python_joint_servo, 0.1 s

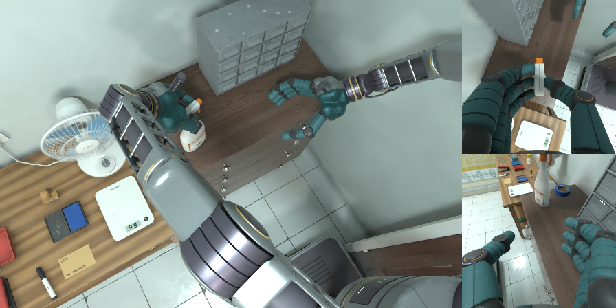R joints 1 66 -28 88 85 63 -62, 793 -81 1007, 28 80 -53, 94 -33 0, 124, tips 0 -77 232, 37 75 235, 0 75 235, -37 75 235. L joints 14 60 -1 55 15 59 -5, 921 241 1110, 16 -49 -85, -95 -31 0, 18, tips 0 25 231, 37 -22 234, 0 -21 234, -37 -21 234. Torso joints 291. Camera 434 400 2095, 28 -21 -94, -49 -87 4
right.servo_j([0.011, 1.143, -0.489, 1.542, 1.480, 1.105, -1.085])
right.gripper.move(0.124)
right.move_thumb(0.000, -0.077, 0.232)
right.move_index(0.037, 0.075, 0.235)
right.move_middle(0.000, 0.075, 0.235)
right.move_ring(-0.037, 0.075, 0.235)
left.servo_j([0.241, 1.044, -0.013, 0.966, 0.257, 1.022, -0.086])
left.gripper.move(0.018)
left.move_thumb(0.000, 0.025, 0.231)
left.move_index(0.037, -0.022, 0.234)
left.move_middle(0.000, -0.021, 0.234)
left.move_ring(-0.037, -0.021, 0.234)
torso.move(0.291)

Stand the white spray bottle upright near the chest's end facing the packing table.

right.servo_j([0.011, 1.144, -0.489, 1.542, 1.480, 1.106, -1.084])
right.gripper.move(0.125)
right.move_thumb(0.000, -0.078, 0.232)
right.move_index(0.037, 0.076, 0.235)
right.move_middle(0.000, 0.076, 0.235)
left.servo_j([0.242, 1.044, -0.013, 0.967, 0.257, 1.020, -0.087])
left.gripper.move(0.003)
left.move_thumb(0.000, 0.009, 0.225)
left.move_index(0.037, -0.013, 0.231)
left.move_middle(0.000, -0.013, 0.231)
left.move_ring(-0.037, -0.013, 0.231)
